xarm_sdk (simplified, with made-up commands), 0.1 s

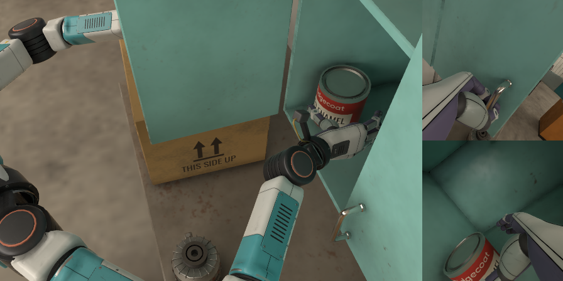R 626 -421 548, 79 53 -30, 56 -83 0, 93, tips 15 -19 118, 21 115 112, 4 117 115, -12 116 113, -28 113 90. L 389 -95 525, -81 -37 -44, -42 91 -1, 0, tips 14 -45 120, 21 -50 119, 3 -48 120, -13 -53 120, -28 -50 106. Camera 32 -644 1231, 42 44 -80, 69 -72 -4
right.set_servo_cartesian([625.9, -421.5, 548.3, 179.1, -72.5, 34.6])
right.set_gripper_position(850)
right.move_thumb(15.2, -18.6, 118.4)
right.move_index(21.1, 114.6, 112.0)
right.move_middle(3.9, 116.9, 115.2)
right.move_ring(-12.5, 116.4, 112.7)
right.move_little(-28.3, 112.5, 90.1)
left.set_servo_cartesian([389.5, -94.9, 524.8, -179.2, -63.7, -156.2])
left.set_gripper_position(0)
left.move_thumb(13.5, -44.5, 120.3)
left.move_index(20.7, -49.9, 119.5)
left.move_middle(3.4, -48.2, 120.3)
left.move_ring(-12.7, -52.6, 119.8)
left.move_little(-27.8, -50.1, 106.2)

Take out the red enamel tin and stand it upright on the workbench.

right.set_servo_cartesian([645.7, -409.6, 540.8, 179.8, -72.5, 34.3])
right.move_thumb(15.2, -19.6, 117.4)
right.move_index(21.1, 115.6, 112.0)
right.move_middle(3.9, 117.9, 115.2)
right.move_ring(-12.6, 116.3, 112.7)
right.move_little(-28.3, 111.5, 91.1)
left.set_servo_cartesian([392.6, -96.4, 524.5, -180.0, -63.7, -155.4])
left.move_thumb(22.5, -78.7, 98.1)
left.move_index(19.0, -31.6, 110.1)
left.move_middle(4.6, -42.0, 116.6)
left.move_ring(-11.1, -45.1, 116.7)
left.move_little(-27.6, -50.9, 106.6)
